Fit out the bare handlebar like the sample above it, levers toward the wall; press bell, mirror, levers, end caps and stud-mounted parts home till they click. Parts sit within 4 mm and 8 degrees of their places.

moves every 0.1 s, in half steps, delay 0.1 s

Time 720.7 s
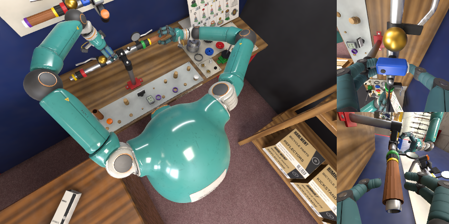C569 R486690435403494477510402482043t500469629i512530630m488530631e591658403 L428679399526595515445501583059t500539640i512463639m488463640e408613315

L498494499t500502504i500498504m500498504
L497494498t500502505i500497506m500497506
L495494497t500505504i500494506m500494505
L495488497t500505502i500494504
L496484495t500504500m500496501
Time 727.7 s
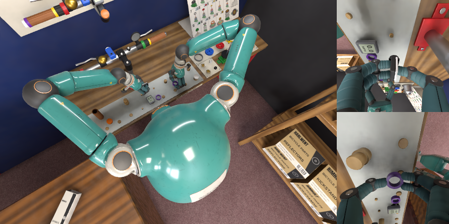C569 R511726384488597478555488417025t500481630i512524630m488523631e586638402 L470715373542587525452497588006t500514629i512490631m488490631e399625314

R492458561463532514500m500491496 L507418552502502494500
R493460560461532513500i500490497 L482422555504494493500
R491462558461530513500 L461430558506492494500
R490466560461530513500 L447436561507490497500
R491470558462530516500e497514505 L443440561504492500500
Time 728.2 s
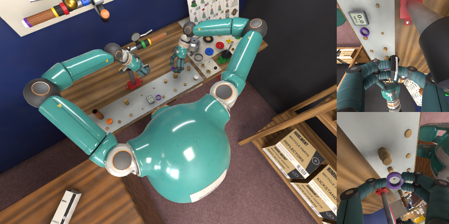C569 R508714401466581452532462413025t500481629i512524631m488523630e593641400 L470693388547585526453499588006t500514629i512490631m488490631e399625314

R492470557462530516500e494514506 L442440562503494502500
R494472555462530516500 L443444561503494502500
R492474557462530516500 L441448560503494502500
R494476555460530515500 L448456552
R494474555461530513500 L463464540501496503500
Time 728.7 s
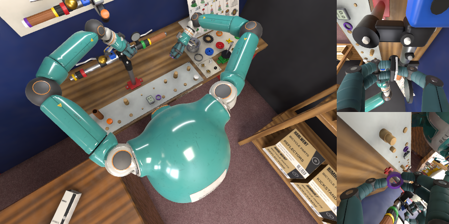C569 R506705417440554441516436425025t500481629i512523631m488523630e590647402 L454677405544584532447496585006t500514629i512490631m488490631e401626316

R496476554463532514500 L479480522
R497476553463532514500
R497476553463532514500
R497474553461532513500
R500476552461534513500
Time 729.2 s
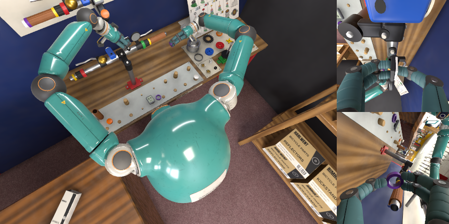C569 R504698432418524448507414449025t500481629i512523631m488523630e589654404 L449672411543584532446495584006t500514629i512490631m488490631e403626319

R500476552462532511500t500510495i500491496m500492496
R501478548466530512500
R499482539470526510500
R501490524482516505500
hold
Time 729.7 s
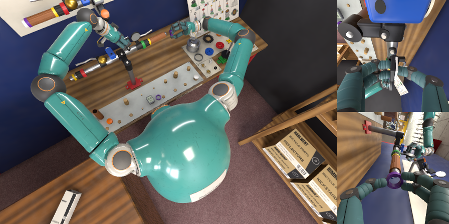C569 R504691445405501469506403479025t500481630i512523631m488523630e590659403 L449672411542584533446495584006t500514629i512490631m488490631e403626319

hold
hold
Lt500480486i500519486m500519486
R500500500
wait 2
R481500488499494502500 L502510501496502495500
R466502479499488502500e473502513 L506520502494504491500
